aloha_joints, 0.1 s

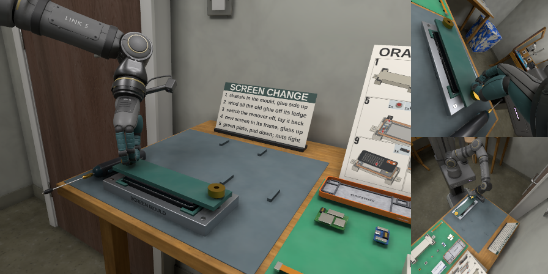R joints -69 59 -71 99 25 83 117, 408 37 53, 0 -1 -100, -61 -79 1, 0, tips 23 41 98, 19 47 103, 9 52 104. Torso joints 514. Base. Camera 240 -468 286, 52 78 -34, 83 -55 2
[-1.198, 1.035, -1.237, 1.733, 0.434, 1.453, 2.038, 0.00, 0.023, 0.041, 0.098, 0.019, 0.047, 0.103, 0.009, 0.052, 0.104, 0.514, 0.000, 0.000, 0.000]

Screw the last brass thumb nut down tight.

[-1.208, 1.032, -1.237, 1.734, 0.438, 1.462, 2.044, 0.00, 0.017, 0.058, 0.089, 0.018, 0.034, 0.098, 0.004, 0.035, 0.096, 0.514, 0.000, 0.000, 0.000]
